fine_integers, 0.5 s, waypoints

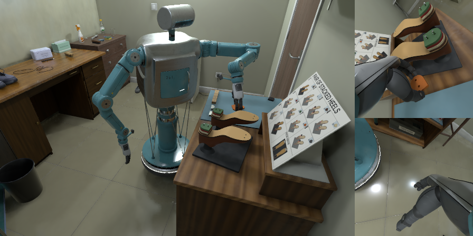R 108 -384 426, -49 -14 -86, 86 4 -50, 96, tips 15 -12 123, 21 106 124, 4 106 125. L 498 226 889, -6 21 -98, -91 40 14, 44, tips 14 -15 124, 24 -74 125, 6 -73 125. Base. Camera 1255 -525 1476, -75 37 -55, 44 90 1
10758,-38374,42588,-18896,-20466,6549,9600,1505,-1213,12304,2121,10570,12423,406,10636,12531,49791,22620,88915,-16579,25724,3205,4391,1402,-1481,12409,2370,-7407,12540,611,-7336,12539,0,0,0

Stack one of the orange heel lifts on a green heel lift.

10755,-38381,42587,-18898,-20463,6550,9600,1500,-1198,12309,2123,10560,12426,403,10630,12534,49987,20003,93922,-6498,29887,2892,2917,1424,-2112,12339,2393,-7152,12462,610,-6937,12440,-1,-11,0
